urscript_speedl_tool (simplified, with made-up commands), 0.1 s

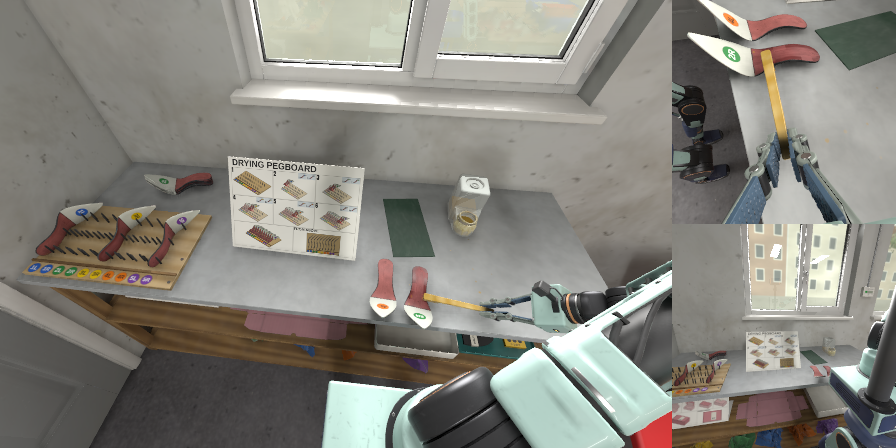R 420 720 319, -52 79 33, 23 -24 94, 13. Base. Head 6 49. Camera 762, 0 75 66, 100 0 0

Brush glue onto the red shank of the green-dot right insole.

speedl(in_tool([-0.004, 0.024, 0.015, -0.14, -0.04, -0.12]), a=5)
rq_move(237)
set_base([0.000, 0.000, 0.00])
set_head([0.00, 0.00])
